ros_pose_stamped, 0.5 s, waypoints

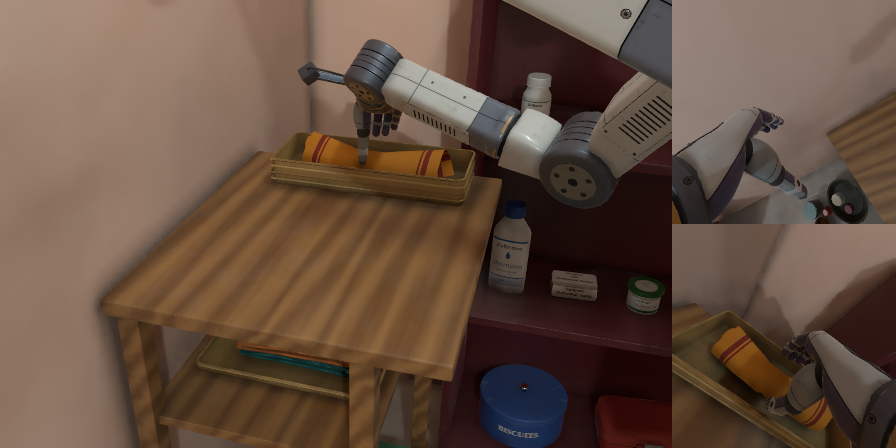R 571 -592 76, 11 -20 -97, 11 -97 21, 70, tips 15 3 124, 21 88 125, 4 89 125, -12 89 122, -27 90 109. L 618 -103 502, 0 0 -100, -100 0 0, 96, tips 15 12 123, 21 -106 124, 4 -106 125, -13 -107 122, -28 -104 102. Camera 270 531 538, 27 -84 -47, -95 -30 -1
right_pose: {position: {x: 0.5708, y: -0.5918, z: 0.0756}, orientation: {x: 0.992, y: 0.062, z: 0.047, w: 0.103}}
right_gripper: {position: 0.0702}
right_thumb: {thumb_x: 0.0148, thumb_y: 0.0033, thumb_z: 0.1237}
right_index: {index_x: 0.0211, index_y: 0.0882, index_z: 0.1250}
right_middle: {middle_x: 0.0040, middle_y: 0.0888, middle_z: 0.1251}
right_ring: {ring_x: -0.0123, ring_y: 0.0889, ring_z: 0.1216}
right_little: {little_x: -0.0271, little_y: 0.0904, little_z: 0.1087}
left_pose: {position: {x: 0.6181, y: -0.1031, z: 0.5024}, orientation: {x: 0.707, y: -0.707, z: 0.000, w: 0.000}}
left_gripper: {position: 0.0960}
left_thumb: {thumb_x: 0.0151, thumb_y: 0.0120, thumb_z: 0.1231}
left_index: {index_x: 0.0211, index_y: -0.1057, index_z: 0.1242}
left_middle: {middle_x: 0.0040, middle_y: -0.1062, middle_z: 0.1253}
left_ring: {ring_x: -0.0125, ring_y: -0.1069, ring_z: 0.1215}
left_little: {little_x: -0.0281, little_y: -0.1044, little_z: 0.1022}

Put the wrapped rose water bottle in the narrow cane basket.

right_pose: {position: {x: 0.5314, y: -0.5372, z: 0.1523}, orientation: {x: 0.984, y: 0.050, z: 0.012, w: 0.170}}
right_gripper: {position: 0.0690}
right_thumb: {thumb_x: 0.0155, thumb_y: 0.0050, thumb_z: 0.1239}
right_index: {index_x: 0.0211, index_y: 0.0882, index_z: 0.1249}
right_middle: {middle_x: 0.0039, middle_y: 0.0890, middle_z: 0.1249}
right_ring: {ring_x: -0.0125, ring_y: 0.0895, ring_z: 0.1218}
right_little: {little_x: -0.0271, little_y: 0.0911, little_z: 0.1087}
left_pose: {position: {x: 0.6181, y: -0.1032, z: 0.5020}, orientation: {x: 0.707, y: -0.707, z: 0.000, w: 0.000}}
